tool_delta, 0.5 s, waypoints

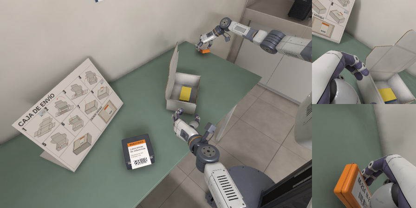R 336 720 1176, -9 96 26, -98 -4 -18, 53, tips 15 7 125, 24 74 126, 6 76 125, -10 40 66, -21 39 60. L 133 594 469, 35 31 89, 93 0 -36, 50, tips 15 -14 124, 24 -79 125, 7 -79 126, -10 -40 66, -21 -39 60. Base. Camera 764, 0 75 66, 100 0 0

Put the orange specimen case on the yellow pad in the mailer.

R491501469500500500482t501518498i499491498m500491498r500500494l501501495 L499500500501499499501t500500500i500500500m500500500r500500499l500500500 B500500500
